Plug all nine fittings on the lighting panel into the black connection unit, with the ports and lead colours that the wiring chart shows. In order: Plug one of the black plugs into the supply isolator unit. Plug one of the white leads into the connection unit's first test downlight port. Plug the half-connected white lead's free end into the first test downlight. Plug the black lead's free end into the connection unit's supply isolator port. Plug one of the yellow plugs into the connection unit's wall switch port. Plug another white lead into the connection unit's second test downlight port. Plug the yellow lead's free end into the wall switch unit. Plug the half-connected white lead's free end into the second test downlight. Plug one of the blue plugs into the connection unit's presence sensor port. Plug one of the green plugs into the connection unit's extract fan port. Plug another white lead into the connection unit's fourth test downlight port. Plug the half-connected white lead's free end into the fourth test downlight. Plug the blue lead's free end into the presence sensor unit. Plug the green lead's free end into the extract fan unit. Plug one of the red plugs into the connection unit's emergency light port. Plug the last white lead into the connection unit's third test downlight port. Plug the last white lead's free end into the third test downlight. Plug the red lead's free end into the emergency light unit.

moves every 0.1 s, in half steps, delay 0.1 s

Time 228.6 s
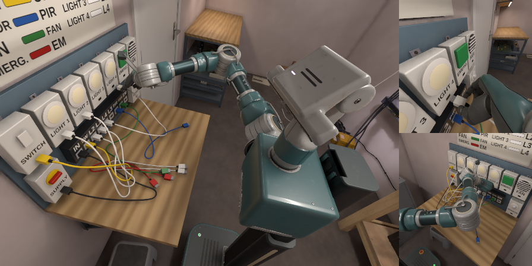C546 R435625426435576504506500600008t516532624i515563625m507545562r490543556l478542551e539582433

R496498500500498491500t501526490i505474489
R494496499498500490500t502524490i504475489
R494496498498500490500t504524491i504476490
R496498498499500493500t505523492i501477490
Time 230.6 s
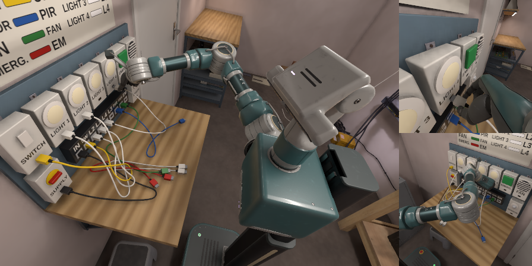C546 R432626426448585505502496600009t517530624i515563625m507545562r490543556l478542551e533579430

R498498499
R494498499
R490498498
hold
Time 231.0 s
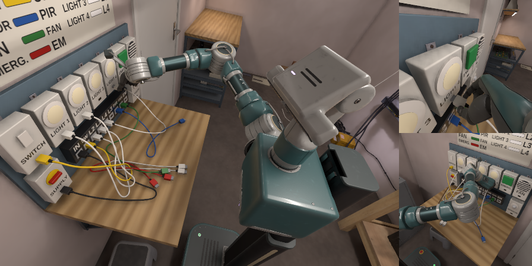C546 R431626427448585505502496600009t516531624i515563625m507545562r490543556l478542551e532579429

R496498498
hold
hold
R500498496503500508500
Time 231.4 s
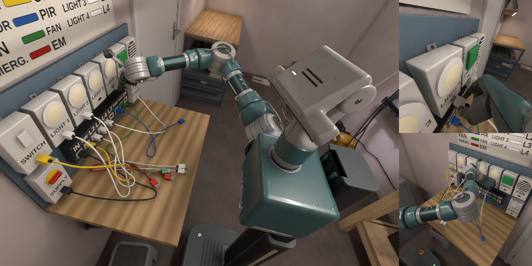C546 R431626427448585505502496600008t515531624i515563625m507545562r490543556l478542551e532579429

R500498496504500515500t504532486i506471486
R500498496505500519500t505534484i507468484
R498498495503500519500t505536483i507466483
R494498493503500514500
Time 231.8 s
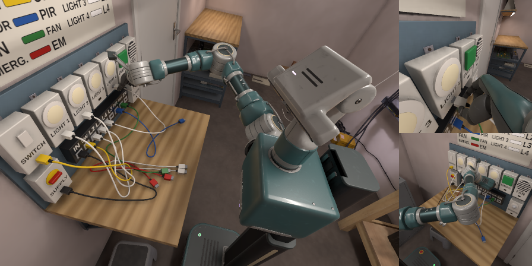C546 R430625427439579507504493600008t514532624i515563625m507545562r490543556l478542551e534581431

R489498491t506535484
R482498486
R477498483
R471498481
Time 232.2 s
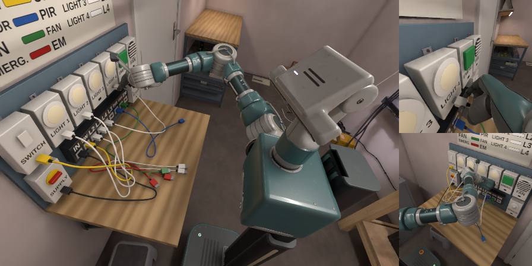C546 R430625427437578509505493600007t513533623i515564625m507545562r490543556l478542551e533581430

R468500479
R466500479
R466502479t508531485
R472504479
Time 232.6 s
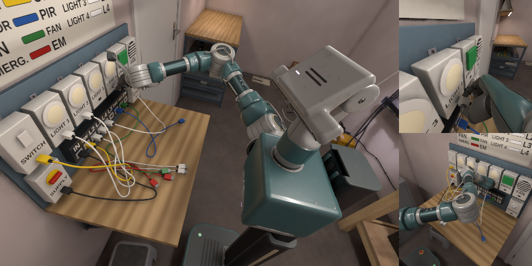C546 R426625426437577509506493600004t514538622i514570626m507545562r490543556l478542551e529581428

Rt504526487i508458481
R494500489t506526487
R501500498
R507500505
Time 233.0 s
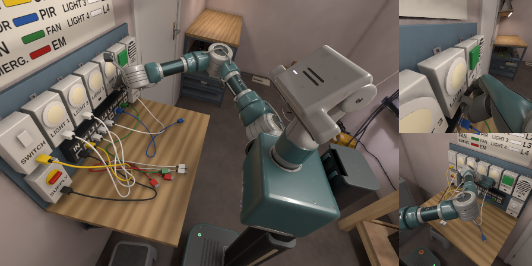C546 R426625425437577509505492600004t514540621i514571626m507545562r490543556l478542551e529581428

R512498507
R510498507
Rt504528485i508459482
hold
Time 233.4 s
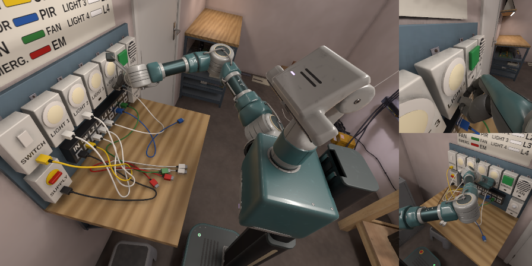C546 R427625426437577508503493600005t515537623i515568626m507545562r490543556l478542551e532582430

R505498498t504531484i507462483
Rt503525489i505471489
R502498496t501509497i502490498
R499500493t500500499i500501500
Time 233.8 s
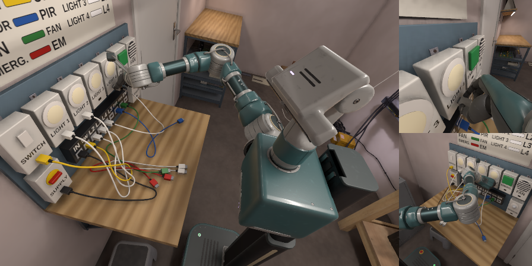C546 R427625426437577508503493600006t515536623i515568626m507545562r490543556l478542551e532582430

Rt500499500i500502500
Rt500499500i500502500
Rt500498500i500501500
hold
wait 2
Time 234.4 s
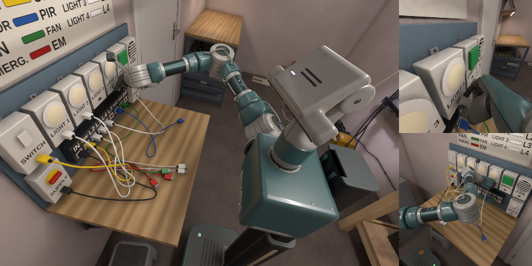C546 R427626426437577508504493600011t515533623i515571626m507545562r490543556l478542551e532582430

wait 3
R502498496
hold
hold
R504498495
R509498495499504502500
R514500497498508506500i500500499
R519502497495510507500
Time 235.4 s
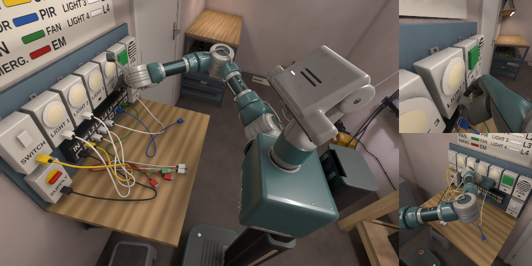C546 R427625426436576509505493600011t515533623i514572626m507545562r490543556l478542551e532582430

R520502498495510507500
R521502496497510507500t500496501i500499500m500499503r500498502l500499502
R520502498497512507500t500495501i500497500m500498507r500499504
R519502497495510507500t500495501i500496500m500498508r500498507l501498505e506498502
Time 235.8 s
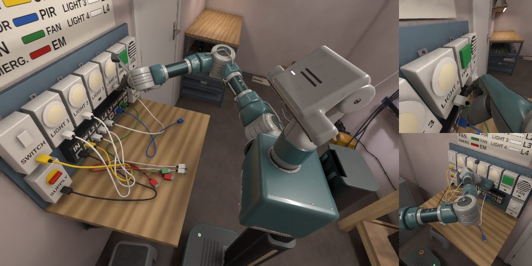C546 R431626426433573511513497599012t515531623i515571625m507544564r490542557l478541552e534583431

R516502498496508505500t500497501m500499507l501499503
R512502497498506504500t500498501m500500502r500500504
R508500497m500500502r500500502l501499503
Rm500500502r500500502
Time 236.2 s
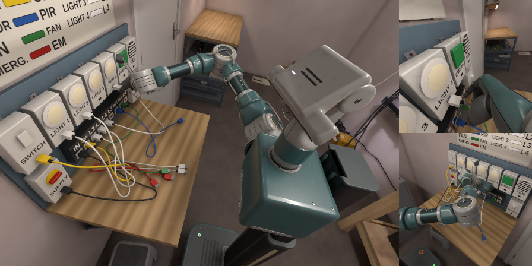C546 R434627426431572513518499598014t515527624i515568625m507543571r490541563l479540556e535583432

Rl500499503
Rr500499502
Rt500503500i500498500m499501502
Rt500505500i500496500l500500501
Rt500505500i500496500
Rt500505500i500495500
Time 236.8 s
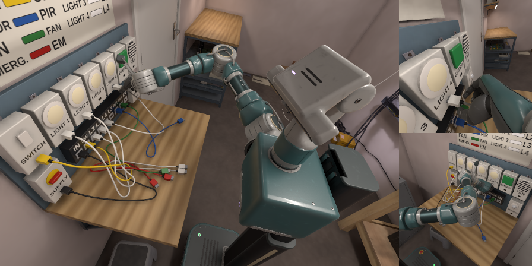C546 R434627426431571513519499598010t515530624i515566625m506543574r490540566l479539559e535583432

Rt500504500i500495500
Rt500504500i500495500
Rt500504500i501495500
Rt500505500i501495500
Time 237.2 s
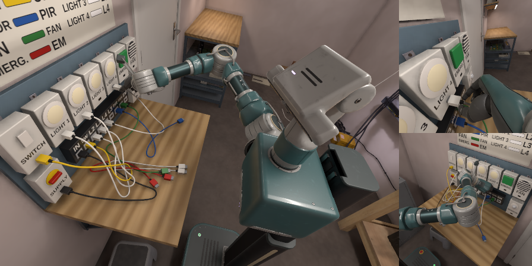C546 R434627426431571513519499598002t515535624i516560625m506543574r490540566l479539560e535583432

Rt500505500i501495500
Rt500505500i499500500
Rt500502500i500498500
Rt501509497i502490497m500500499r500500499l500500499
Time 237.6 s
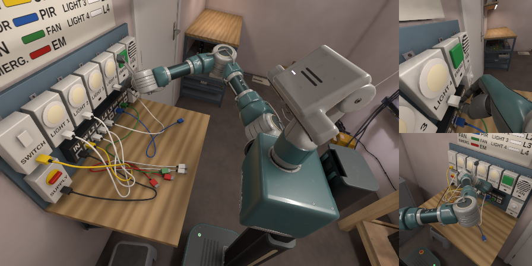C546 R434627426431571513519499598000t515539625i516558626m506543575r490540566l479539560e535583432

Rt501516494i503481494m500500497r500500497l501500497
Rt502520492i504478491
Rt501514495i502484494m500500497r500500497l501501497
Rt501508497i502491497m500500497r500500497l500500497
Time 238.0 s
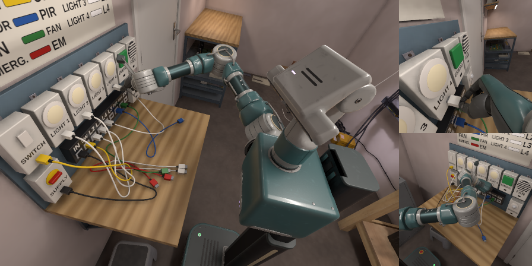C546 R434627426431571514519499598000t515540625i516556626m506544572r491540563l479539557e535583432

Rm500500497l500501498
Rr499501499
hold
R501494494
R500488491
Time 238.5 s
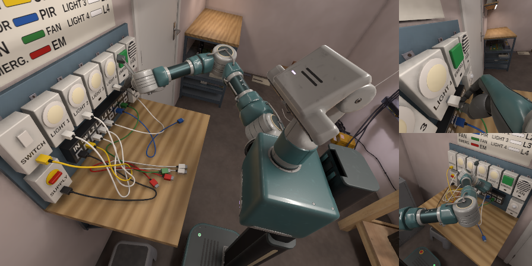C546 R434627426431571514519499598000t515539625i517556626m506544569r490541561l479540555e535582432

R493490491
R488494493
R482496492
R477496492
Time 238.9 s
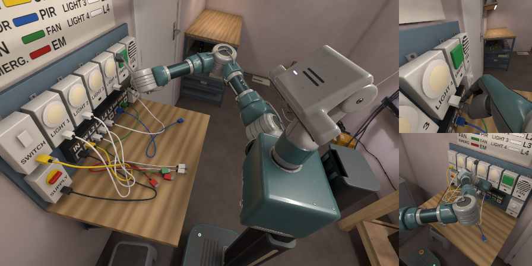C546 R434625425432572514519499598000t515540624i516556626m506544569r490541561l479540555e533582431

R475496491
R474498491l500500501
R476498490
R476500490
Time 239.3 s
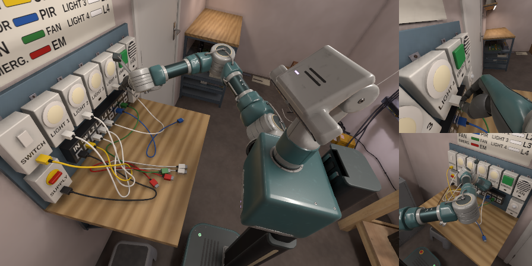C546 R432625425432572515520499598000t515543623i515559627m506544569r490541561l478540555e531581429

hold
R477502492
R485502495t500504499
R491500500
R497500501
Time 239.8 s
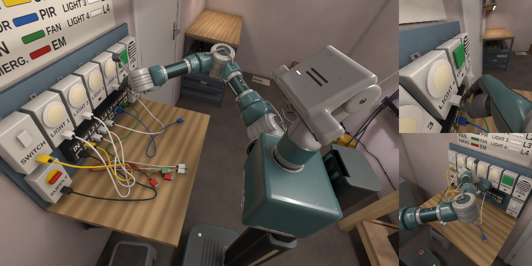C546 R432625425432572515520499598000t516544623i515559627m506544569r490541561l478540556e531582430

R502500501
R500500500
hold
hold
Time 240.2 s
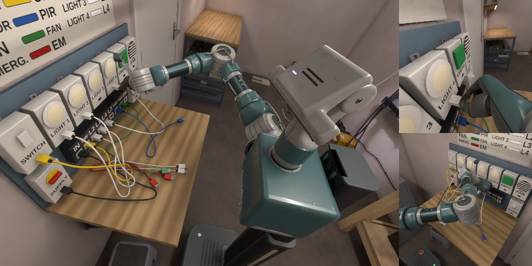C546 R433625425432572514519499598000t516544623i516558627m506544569r490541561l478540556e533582431

R498498495m500500501
R501496494t500499500i501493498m500500502r500500501l501500501
R512488492t500490501i500502499m500499503r500500502l500500502
R528480490t499484501i499509499m500499504r500501503
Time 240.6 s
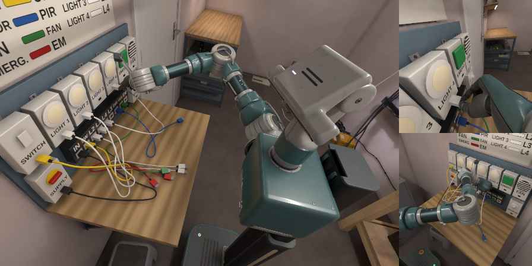C546 R433625425431572513519499598000t516541624i516556626m506543571r490541562l478540556e534582431

R555476493501506498500t499485500i498512499m500500502r500500502l500500502
R578482506501516498500t500491500i499509500m500501502r500500502
R594508524499534497500t500496500
R602536540499550497500l501500501e527514514
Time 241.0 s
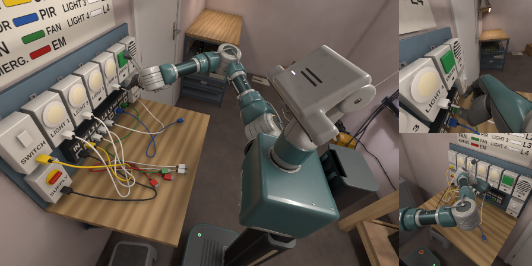C546 R447622427434572521530499595014t515527624i515567625m506544574r490541565l478540558e541582434

R607554549500562496500r500499501e518516510
R608558551498568495500l500499501
R606562546495576496500l500499501e502518505
R599562539495586496500e481482489
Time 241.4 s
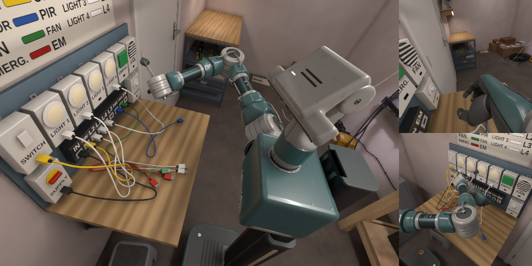C546 R470634438452574547569500572015t515526624i515568625m506544574r490540566l478539560e544586436

R581556524495592496500e455456472
R564548513497594497500e443458465
R554546506495594496500e444482469
R550546506494596498500e455500478
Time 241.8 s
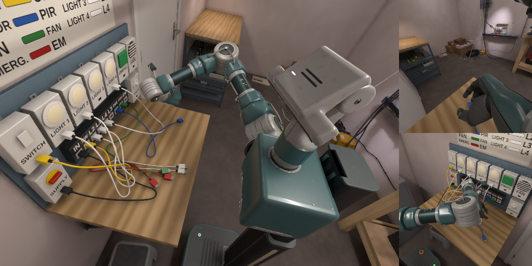C546 R485645442490576564599499516015t515526624i515568625m506544574r490540566l478539560e534579430

R549544508494596499500e469520491
R547544507495592502500e482532501
R539554506495586502500e487544505
R527564503497580503500e483550504
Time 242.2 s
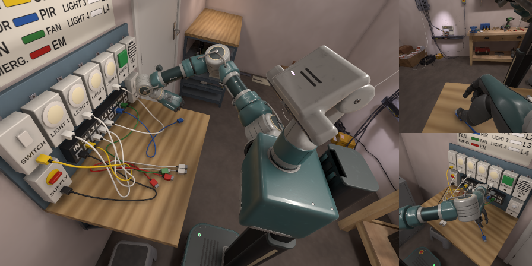C546 R496655444530578554588499452015t515526624i515568625m506544574r490540566l478539560e530585430

R503580499498562504500e468554493
R480586496498540504500e456568485
R473572493499520502500e461566483
R479546493
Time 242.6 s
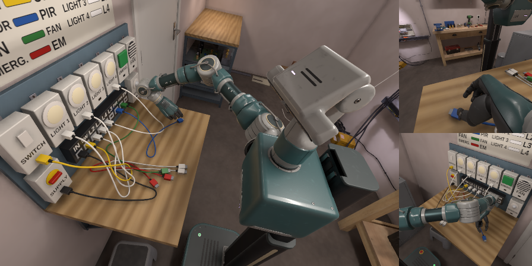C546 R494671443546579541567499426015t515526624i515568625m506544574r490540566l478539560e523597428

R491520496
hold
hold
hold
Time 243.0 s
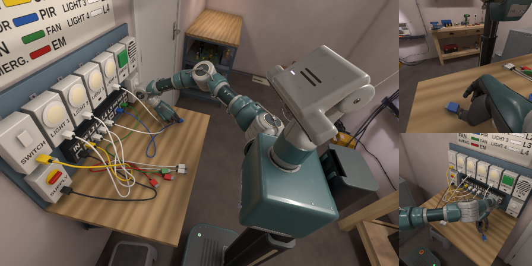C546 R493674443545579541567500426015t515526624i515568625m506544574r490540566l478539560e521599427

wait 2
R507506503
R510516511499502502500
R516530518
R517536521499502502500
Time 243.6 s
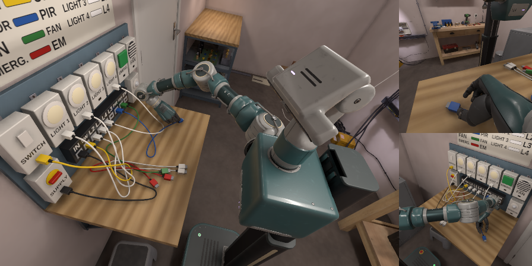C546 R494676445545580540567500426015t515526624i515568625m506544574r490540566l478539560e522601427

R515534515499500502500
R508524506
hold
R502502496500500500500
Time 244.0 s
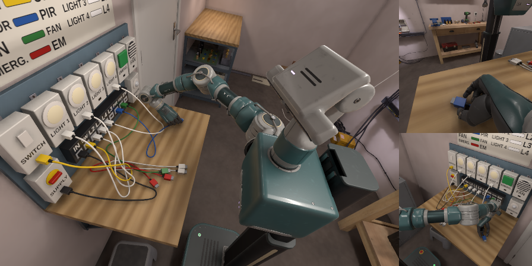C546 R496683448544580539567500425015t515526624i515568625m506544574r490540566l478539560e522604427

hold
hold
Rt500503500i500497500
Rt500505500i500495500
Rt500505500i500495500
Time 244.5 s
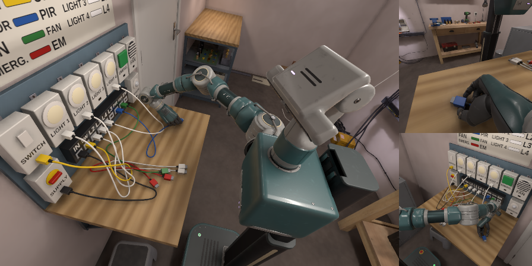C546 R496683448545581539567500425013t515527624i515567626m506544574r490540566l478539560e522604427

Rt500505500i500495500
Rt501507498i501492498l501500499
Rt502521493i503479492m500500498r500500497l501500498
Rt504533485i506467484m500500497l501500497
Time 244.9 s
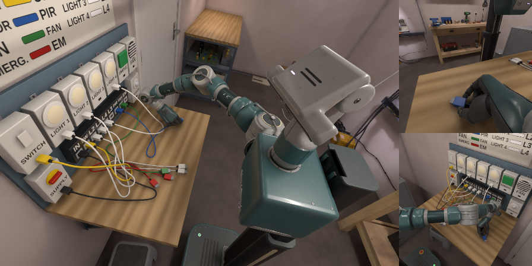C546 R496683448545581539567500425009t515530625i515564626m506544574r490540566l479539559e522604427

Rt504536483i507466482m500500497r500500497
R503496497t504537483i507465482m500500497r500500497l501500497
R503484497t504536483m500500497r500500497
R501468498500498500500m500500497l501500498
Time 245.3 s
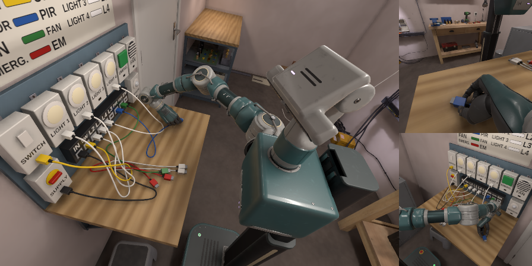C546 R496683448545581539566500425007t515531624i515563625m506544570r490540562l479539556e522604427

R498444504500490500500m500500497r500500497l500500498
R497426512500480500500
R496426524501464498500m500500497r500501497l500501498
R493436536503450499500
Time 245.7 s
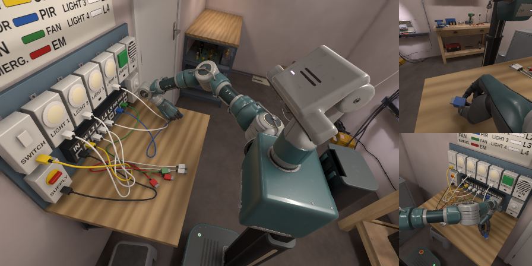C546 R495671450540581543574500432007t515532624i516563625m506544567r490540559l479539554e525596429

R489440541503440499500m500500497l500501498
R489440545503438499500
R491442546503436497500t505536483m500501498r500501499l500501499e529458508
R492442544503436497500e544468515
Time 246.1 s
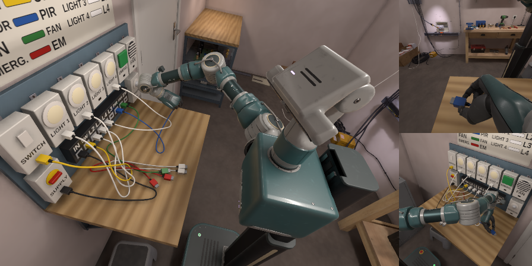C546 R492659460519580557595500468007t515532624i516563625m506544564r490541557l479540552e531587431

R494442539503436499500e559482524
R495448533502438501500r499501499l500501500e571498528
R495462522504440502500e571514528
R492480509504442500500e568524525
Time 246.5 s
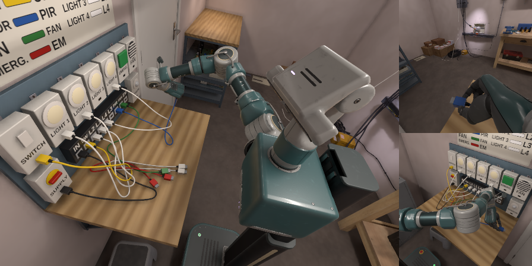C546 R489648468492580560599499513008t515532624i516563625m506545563r490542556l478542551e546586436

R484498502504440500500e560534522
R476512500504438500500e561542520
R473520501504436502500e558548517
R472522503502436501500e560544513
